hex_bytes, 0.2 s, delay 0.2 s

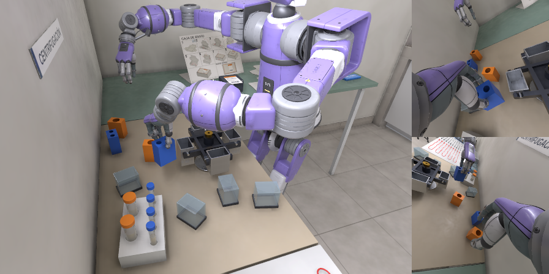R -317 407 1044, 0 100 0, -10 0 -99, 51, tips 15 14 124, 24 80 125, 7 80 126, -10 40 66. L -139 479 679, 1 100 1, 66 1 -75, 35, tips 15 -21 124, 24 -71 125, 7 -71 125, -10 -42 56. Base. Camera 657, 0 56 83, 100 0 0

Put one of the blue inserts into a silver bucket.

80080080080080080076D8008008008008008008008008008008008009D97507917EF83E8DBC9E800800800800800800800800800800800800800800800
